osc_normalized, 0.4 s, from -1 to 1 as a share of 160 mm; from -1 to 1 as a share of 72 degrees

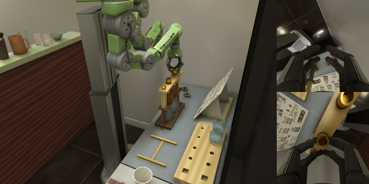R 311 176 298, 0 0 -100, -98 -22 0, 24, tips 19 -19 146, 18 21 146, -18 6 141, -18 -6 141. L 167 522 247, 0 0 -100, 70 72 0, 14, tips 18 15 147, 18 -15 147, -18 -15 146, -18 15 146. Base. Camera 355 -1089 878, -20 84 -51, 98 20 -6

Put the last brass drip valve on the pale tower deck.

[-0.001, 0.001, -0.064, 0.000, 0.000, 0.000, 0.84, 0.000, 0.000, 0.000, 0.000, 0.000, 0.000, 0.000, 0.000, 0.000, 0.000, 0.000, 0.000, 0.000, 0.000, 0.000, 0.000, 0.000, 0.000, 0.79, 0.000, 0.000, 0.000, 0.000, 0.000, 0.000, 0.000, 0.000, 0.000, 0.000, 0.000, 0.000, 0.000, 0.000, 0.000]
